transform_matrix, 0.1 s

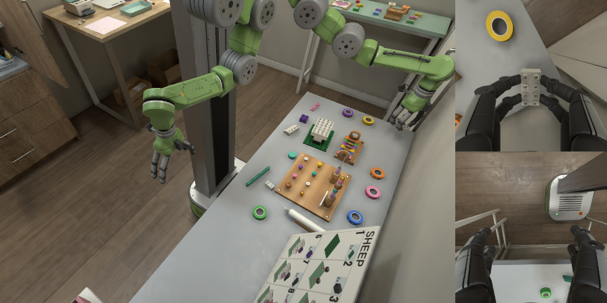R 50 -406 102, 0 0 -100, 0 100 0, 126, tips 18 -74 147, 18 74 147, -18 74 147, -18 -74 147. L 635 299 60, 0 0 -100, 55 84 0, 25, tips 19 19 145, 18 -21 146, -18 -21 146, -18 20 145. Base. Camera 506 -731 786, -38 52 -76, 81 58 0
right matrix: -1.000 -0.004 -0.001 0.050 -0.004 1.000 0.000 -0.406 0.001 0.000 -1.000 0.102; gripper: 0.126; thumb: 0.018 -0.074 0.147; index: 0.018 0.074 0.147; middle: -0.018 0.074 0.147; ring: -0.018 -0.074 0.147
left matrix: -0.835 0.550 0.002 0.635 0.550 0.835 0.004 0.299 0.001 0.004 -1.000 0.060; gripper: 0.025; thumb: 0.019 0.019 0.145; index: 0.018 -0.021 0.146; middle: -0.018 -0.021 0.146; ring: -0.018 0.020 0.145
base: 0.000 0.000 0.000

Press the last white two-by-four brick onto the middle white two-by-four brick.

right matrix: -1.000 -0.004 -0.001 0.051 -0.004 1.000 0.001 -0.406 0.001 0.001 -1.000 0.102
left matrix: -0.835 0.550 -0.001 0.635 0.550 0.835 0.004 0.299 0.003 0.002 -1.000 0.060; gripper: 0.010; thumb: 0.019 -0.012 0.129; index: 0.018 0.024 0.118; middle: -0.018 0.024 0.117; ring: -0.018 -0.024 0.118
